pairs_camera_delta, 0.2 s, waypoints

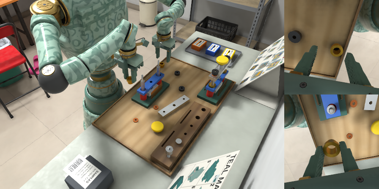R -50 -70 959, 3 71 71, 79 41 -45, 31. L 111 -195 1226, 4 70 71, -79 -41 45, 54. Base. Camera 822, -4 -70 -71

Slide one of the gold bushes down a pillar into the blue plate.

R: position x=+34 y=-35 z=+4 rotation rx=+0.1 ry=+0.2 rz=-0.3 grip=-10 | L: position x=-4 y=+0 z=+27 rotation rx=+0.2 ry=+0.0 rz=+0.0 | base forward=+0 left=+0 turn_left=+0.0
